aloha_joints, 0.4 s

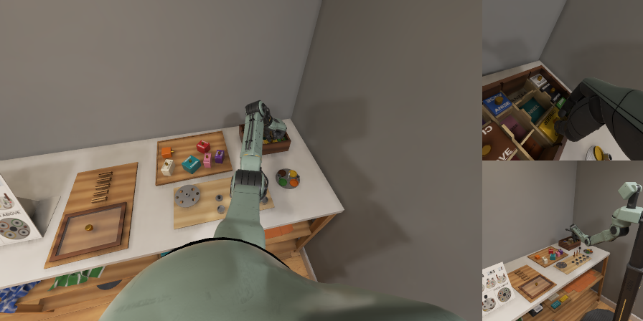R joints 26 48 54 -32 -82 58, 714 -411 86, 1 0 -100, 9 -100 1, 1, tips 19 41 148, 22 70 150, 8 52 83, -13 43 76. Torso joints 631. Base. Head -19 52. Camera 101 -25 785, 59 -20 -78, -33 -95 0
[0.449, 0.832, 0.948, -0.550, -1.427, 1.021, 0.01, 0.019, 0.041, 0.148, 0.022, 0.070, 0.150, 0.008, 0.052, 0.083, -0.013, 0.043, 0.076, 0.631, 0.000, 0.000, 0.000, -0.333, 0.899]

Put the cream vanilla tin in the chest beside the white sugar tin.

[0.417, 0.791, 1.188, -0.509, -1.558, 0.872, 0.11, 0.019, 0.033, 0.149, 0.021, 0.079, 0.150, 0.007, 0.053, 0.088, -0.013, 0.048, 0.079, 0.631, 0.000, 0.000, 0.000, -0.333, 0.899]
